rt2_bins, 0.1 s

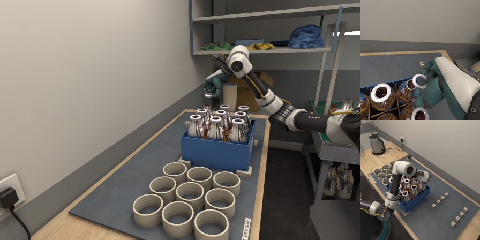R 481 -546 1142, 22 19 -96, 66 -75 0, 21, tips 17 22 106, 17 72 107, 7 43 72, -10 41 64, -22 39 58. Base. Camera 408 422 1409, 20 -91 -36, -98 -20 -5

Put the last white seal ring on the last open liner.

0 130 131 123 128 128 128 202 128 128 128 128 128 128 128 128 128 128 128 128 128 128 128 128 128 128
